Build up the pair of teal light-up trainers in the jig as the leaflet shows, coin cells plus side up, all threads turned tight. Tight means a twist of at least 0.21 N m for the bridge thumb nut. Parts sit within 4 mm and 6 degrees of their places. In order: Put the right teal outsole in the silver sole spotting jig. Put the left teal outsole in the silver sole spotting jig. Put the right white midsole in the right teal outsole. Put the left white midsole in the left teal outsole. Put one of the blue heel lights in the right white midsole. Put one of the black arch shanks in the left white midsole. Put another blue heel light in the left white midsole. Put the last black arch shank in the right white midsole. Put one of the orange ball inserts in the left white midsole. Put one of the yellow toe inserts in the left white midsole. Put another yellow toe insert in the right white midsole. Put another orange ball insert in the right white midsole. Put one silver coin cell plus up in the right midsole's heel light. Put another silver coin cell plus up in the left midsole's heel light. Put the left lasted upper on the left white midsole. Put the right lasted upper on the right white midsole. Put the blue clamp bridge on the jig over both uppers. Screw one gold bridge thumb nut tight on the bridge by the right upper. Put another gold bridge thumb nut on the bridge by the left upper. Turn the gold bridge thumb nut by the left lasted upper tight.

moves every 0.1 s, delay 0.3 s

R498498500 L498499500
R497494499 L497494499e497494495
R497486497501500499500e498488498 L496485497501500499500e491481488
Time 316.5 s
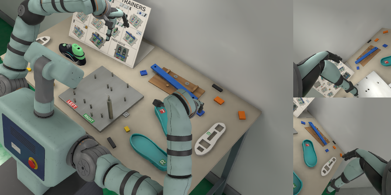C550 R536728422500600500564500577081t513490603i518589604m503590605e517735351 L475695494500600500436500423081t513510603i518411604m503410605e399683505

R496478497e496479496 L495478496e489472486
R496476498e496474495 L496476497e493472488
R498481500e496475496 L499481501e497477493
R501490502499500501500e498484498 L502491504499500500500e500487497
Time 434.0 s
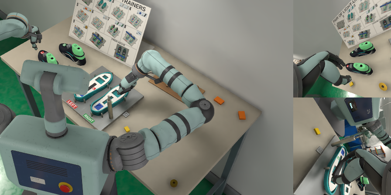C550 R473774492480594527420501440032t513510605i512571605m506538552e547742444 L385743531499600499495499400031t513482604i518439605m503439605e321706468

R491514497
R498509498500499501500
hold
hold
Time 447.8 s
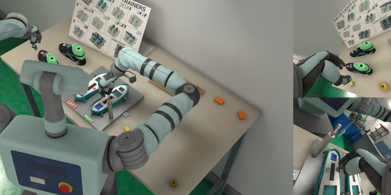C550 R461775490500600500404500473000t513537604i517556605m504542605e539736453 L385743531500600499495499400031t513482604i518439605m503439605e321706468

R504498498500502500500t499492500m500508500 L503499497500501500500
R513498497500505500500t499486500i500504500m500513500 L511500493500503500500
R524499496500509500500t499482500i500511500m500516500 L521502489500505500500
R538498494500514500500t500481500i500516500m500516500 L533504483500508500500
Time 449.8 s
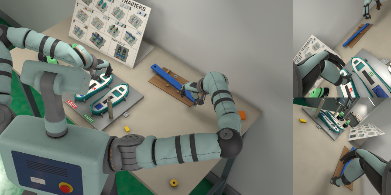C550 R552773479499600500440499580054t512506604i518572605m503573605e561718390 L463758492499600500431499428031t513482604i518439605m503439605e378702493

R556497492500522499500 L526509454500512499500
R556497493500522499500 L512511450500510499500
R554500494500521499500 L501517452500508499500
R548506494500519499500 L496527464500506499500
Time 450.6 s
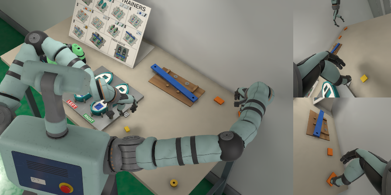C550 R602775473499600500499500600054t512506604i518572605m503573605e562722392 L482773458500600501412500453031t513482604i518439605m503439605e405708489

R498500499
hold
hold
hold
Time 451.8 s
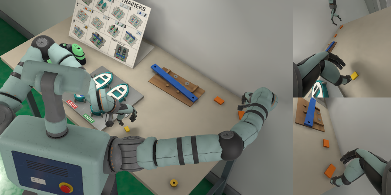C550 R605780473500600500504500600054t512506604i518572605m503573605e563724392 L482780457500600500412500453031t513482604i518439605m503439605e406712490

R497519501500499499500 L497519499
R498520501e501507507 L497521500500499500500
R498517500 L498518499
R498512499 L498513499
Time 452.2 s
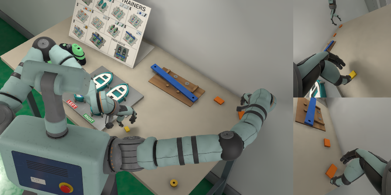C550 R605785474500600500504500600054t512506604i518572605m503573605e563726393 L481785457500600500412500453031t513482604i518439605m503439605e407716491

L499506499
R498500499
hold
R499498499
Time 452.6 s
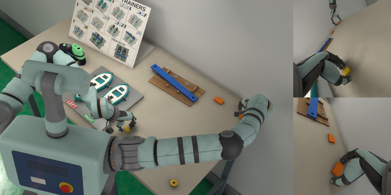C550 R604792474500600500503500600054t512506604i518572605m503573605e563727395 L481792457500600500412500452031t513482604i518439605m503439605e408721492

Rt500504500i500497500m500497500 Lt500498500i500503500m500503500
Rt500506500i500495500m500495500 Lt500496500i500505500m500505500
Ri500495500m500495500 Lm500505500
Rt500505500i500495500m500495500 Lt500496501i500505500m500505500
Rt500504500i500495500m500495500 Li500505500m500505500
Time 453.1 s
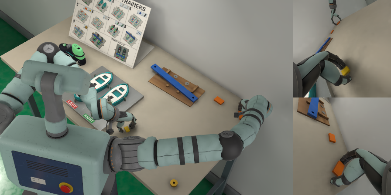C550 R604793474500600500503500600051t513507604i518571605m503571605e563727395 L481793457500600500412500452029t513482604i518441605m503441605e408721492

Rt500504500i500495500m500495500 Lt500497500i500505500m500505500
Rt500504500i500495500m500495500 Lt499495500i500505500m500505500
Rt500501500i500499500m500499500 Lt499494500i500505500m500505500
Rt500505499i500498499 Lt499500500i500505500m500506500
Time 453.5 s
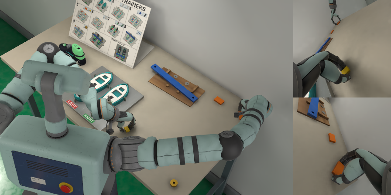C550 R604793474500600500503500600040t513513604i518565605m503565605e563727395 L481793457500600500412500452019t513478605i518447605m503447605e408721492

Rt501510498i500496499m500499499 Lt500496499i500503499m500501499
R498496499t501511498i500494499m500497499 L499497499t501491497i500504498m500502498
R498488500 L498489499t502486496i499505498m500502498
R495480501t500510499i499492499m500495499 L498479499
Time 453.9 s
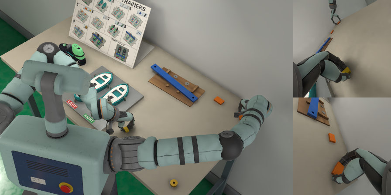C550 R604792474500600500503500600038t513514604i518563605m503564605e563727395 L481793457500600500412500452014t512477605i518450606m503451606e408721492

R480477504500498500500 L499466499i499508497m501505498
R464479509500496500500m500495499 L499455500t501489497
R452486513500495500500 L497449503
R446493515500494501500 L494447509500499500500
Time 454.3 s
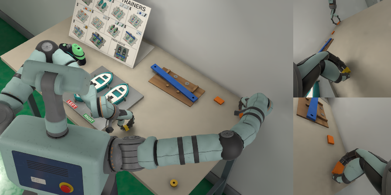C550 R602787475500600500503500600036t513515604i518563605m503564605e563724393 L481786457500600500412500452012t513474604i517450606m503450605e406714491

R444495516500494501500 L491450520500497500500
R443496516500494501500 L488457530500496500500
R443497516500494501500 L484468539500495500500
R443496516501493500500 L481478546500494500500
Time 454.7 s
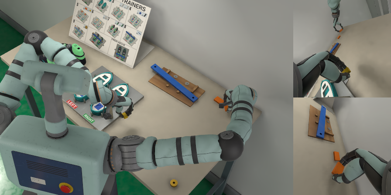C550 R582783481501600500495500600035t512515604i517562605m503563605e562721391 L480764460500600500413500451012t513474604i517451605m504451605e397700489

R443496516501493500500 L479485550500494500500
R444496515500494501500 L479489550501493500500
R444496515500494501500e501508524 L479491550501493500500
R444496515500494501500 L479492550500493500500
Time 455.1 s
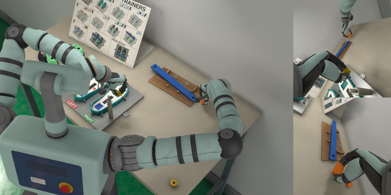C550 R557782488501600500486500599035t512515604i517562605m503563605e562722395 L473752478500600499417500444012t513475604i517451605m504451605e381700492

R443496515500494500500 L479493550500493500500
R443496515500494500500 L479497550501493501500
R444496515500494501500 L480509547501494501500
R446496515500494501500 L483523541501495500500
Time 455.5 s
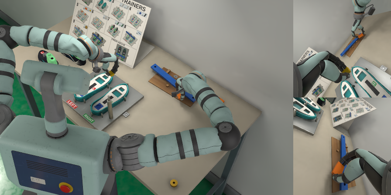C550 R532781496500600500477500597035t512515604i517562605m503563605e562726407 L464748501500600499423500436012t513475604i517451605m504451605e370704494

R448497514501494500500 L488537529501496499500
R454497512501495500500 L493547516
R466497508500496500500e488503528 L496548505501499500500
R478497505 L499542500
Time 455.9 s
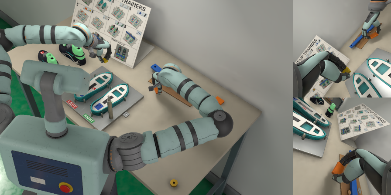C550 R508780503500600500468500595035t512515604i517562605m503563605e559732424 L456756522500600499429499430012t513475604i517451605m504451605e365712497

R489497502 L500530498
R497498499501499501500 L500519498500500500500
L500509498
hold
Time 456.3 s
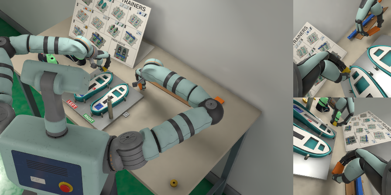C550 R495780507501600500464501593035t512515604i517562605m503563605e555732432 L455776525500600500430500429012t513475604i517451605m504451605e365723499

L499499499
hold
hold
hold
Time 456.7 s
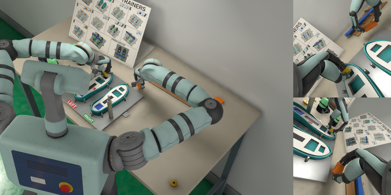C550 R495779507500600501463499593035t512515604i517562605m503563605e555732432 L455780524500600500430500429012t513475604i517451605m504451605e365725500

hold
L499498498
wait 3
L500503499500501500500
L500508499500502500500
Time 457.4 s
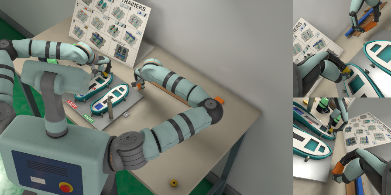C550 R495780507500600500463499593035t512515604i517562605m503563605e555732432 L455780524500600500430500429012t513475604i517451605m504451605e365724500

L500508499
L500506499
L499503499
hold
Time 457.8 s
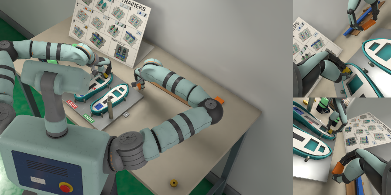C550 R495780507500600500463499593035t512515604i517562605m503563605e555732432 L455783524500600500429499430012t513475604i517451605m504451605e365727500

hold
Lt500491498i500505499m500503499
R500499499 Lt500497500i500502500m500501500
Lt500501500i500499500m500499500
Lt500501500m500499500
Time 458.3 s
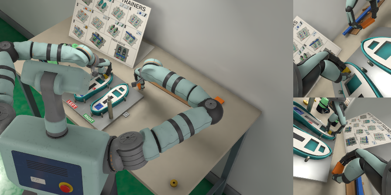C550 R495779507500600501463499593035t512515604i517562605m503563605e555732432 L455784524500600500429500430012t513474604i517451605m504451605e365727500

Lt500502499i500498499m500498499
L499498499t500503500i500498500m500498500
R499498499 L499490499t500505500i500494500m500493500
L498480497i500493500
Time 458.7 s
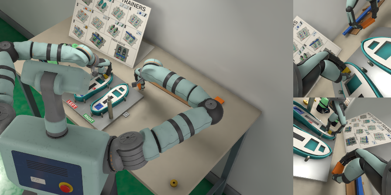C550 R495780507500600500463499593035t512515604i517562605m503563605e555732432 L455784524500600500429500430015t513476605i517449606m504449606e365727500

L489476488t500501500i500495500
L479477478500499500500i500498500
L473486472
L470497469500499500500e475492491
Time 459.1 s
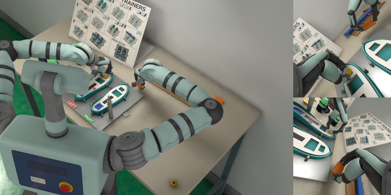C550 R495780507500600500463499593035t512515604i517562605m503563605e555732432 L455778523500600500429500430025t513480605i517443605m504443605e363723499

L475501475e479494492
L484501484499499500500
L493500492
hold
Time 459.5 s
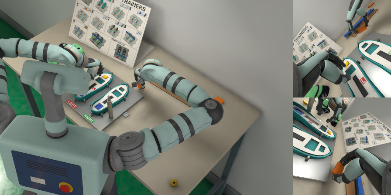C550 R495779507500600501463499593035t512515604i517562605m503563605e555732431 L443774511501600501430501429025t513479605i517442605m504442606e351718495

hold
L499499498
Rt499511498i501494499m500497499
L499500499t499497500i500503500m500503500
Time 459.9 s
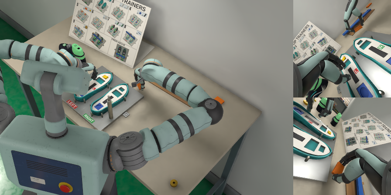C550 R495780507500600500463500593035t512515604i517562605m503563605e555732432 L440775509501600500430500428025t513479605i517442605m504442606e350718495

L500508499t499494500i500505500m500506500
L500515498
L500516498t500495500i500505500m500506500
Rt502511498m500496499 L500513499t500495500i500505500m500506500
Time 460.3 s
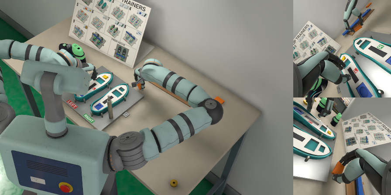C550 R495779507500600501463499593035t511515604i518562605m503563605e555732432 L440776509501600500430500428023t513478605i517443605m504443606e350719495

L499507499t500495500i500505500m500506500
Lt500495500i500505500m500506500
Lt500495500i500506500m500506500
Lt500495500i500506500m500505500
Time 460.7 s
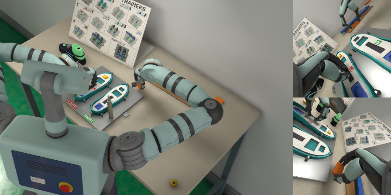C550 R495780507500600500463500593035t511515604i518562605m503563605e555732432 L440783508500600500430500428009t513472605i517449605m504451606e350723496

Lt500495500i500505500
L500499499t500495499i500504499m500503499
L500500499t501487495i499510496m500505497
L499501499t501488496i499509497m500504498
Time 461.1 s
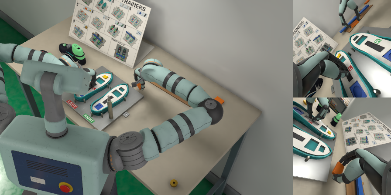C550 R495780507500600501463499593035t512515604i518562605m503563605e555732432 L440783508500600500430500428000t513466605i517455606m504457606e350723496

Lt501495498i500504498m500502499
L500500498t501497499i500503499m500501500
L501501498t501498499m500500499
Rt502510498i499493499 L501501498i500501500
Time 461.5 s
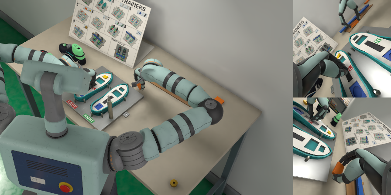C550 R495780507500600500463499593035t512515604i518562605m503563605e555732432 L440783508500600500430500428000t512464604i517457606m504459605e350723496

L500501498
L501502498t502487495i500507497m500504498
L501501498t504476490i498515493m500507497
Lt504473487i498518491m501508496
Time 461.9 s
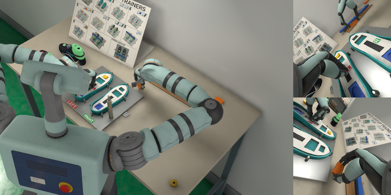C550 R495779507500600501463499593035t512515604i518562605m503563605e555732432 L441784508501600500430500428000t512465604i517458605m504458605e351724496

hold
L499501498t503486494i498510496m501505498
Lt503484492i498511494m498506497
L499501499500500501500t502492497i499506498m498503499
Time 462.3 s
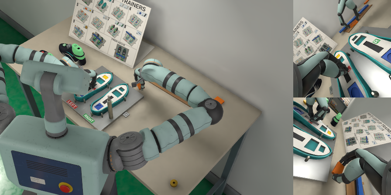C550 R495780507500600500463500593035t513515604i518562605m503563605e555732432 L441784508501600500430500428000t512459603i518460605m505459605e352724497

Lt501497499i498502499m499501499
Lt502499500i498500500m501500500
Lt502499500
L499498500t504485493i498511495m501506497
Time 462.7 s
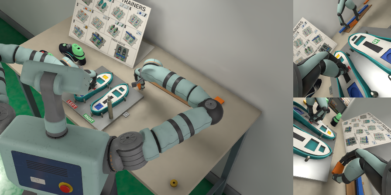C550 R495779507500600501463499593035t513515604i518562605m503563605e555732432 L441784507500600500430500428000t511459603i519461604m503460605e352724497

L498491501t504486494i499510495m500505497
L496483502t503488495i499509496
L496479501t502499500i498501500m500502500
L497481500t501500500i498500500m500501500
L498488500t503487494i497509496m501505497
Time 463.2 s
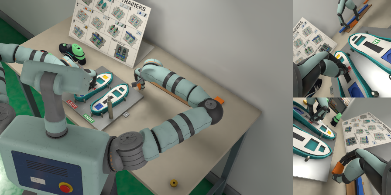C550 R495780507500600500463500593035t513515604i518562605m503563605e555732432 L441782508500600500430500428000t512459603i519462604m503459605e351722496

L499495500t503491496i499507497m501504497
Lt504489495i499508496m501505497
Lt504491496i500507497
Lt502496498i500503499m500503499
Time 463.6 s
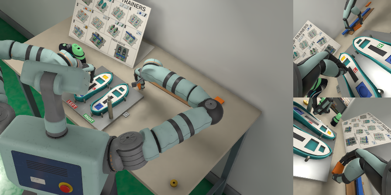C550 R495779507500600501463499593035t513515604i518562605m503563605e555732432 L440776509500600500430500428000t510459603i516460605m503458605e350719495

Lt501502500i502499501m499501500
Lt501502500
Lt500504500i501498500m499500500
Lt500503500
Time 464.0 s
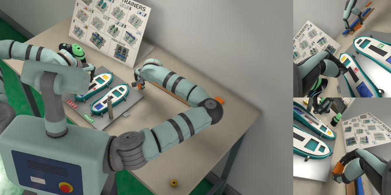C550 R495780507500600500463499593035t513515604i518562605m503563605e555732432 L440775509500600500430500428000t511459603i518460605m503458605e350719495

Lt500502500i501498501
Lt500500499i501498501
Li502498501
R494498500500499500500 L500492499t500503500i501497501m500498500
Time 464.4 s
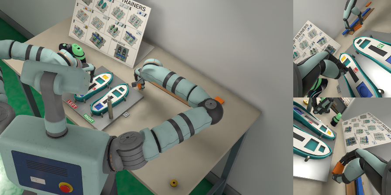C550 R495780507500600500463499593035t513515604i518562605m503563605e555732432 L440776509500600500430500428000t510461602i519461605m502458605e350719495

R485496502500497500500 L500483499t500512502i501489503m499491501
R474494505500494500500 L499470499t499521502i502481502m500483501
R463493509500490500500t500510499 L498457499500499500500t500520502i500482502m500484501
R454492510500488500500 L492450502500498500500i499488499m501488499
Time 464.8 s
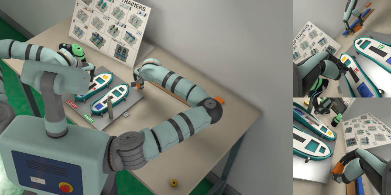C550 R492779507500600500461500592035t513515604i518562605m503563605e554733434 L440772509500600500430500428000t510463602i520457606m502455606e350717494

R449490511500487500500 L484449506500496500500t501506500m501495499
R447490512501487500500 L471461512500493500500t501502500i498498498
R447490512501487500500 L457481518500490500500
R451495511501488500500 L450499521500489500500t501500500m501500500
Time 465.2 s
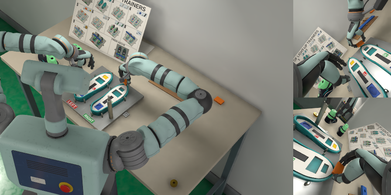C550 R473776512500600499445501584035t512515604i518562605m503563605e544733448 L437752510500600500433500426030t510482604i520440607m502439606e346707489

R459504509501489500500 L449512521500488500500t501500501
R473510505501493500500 L451518520500488500500t502499501i499500500
R488513502501497501500 L452519520501488501500t501499501
R497510500 L452518520501488501500
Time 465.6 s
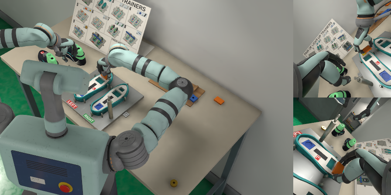C550 R452775518501600500431501572035t512515604i518562605m503563605e529735460 L416750519501600500446500416032t511483604i519439606m503439605e331709480

L452518520500488501500
R501500498500500500500 L452518521500488501500
L452519521500488500500
L452519521500488500500
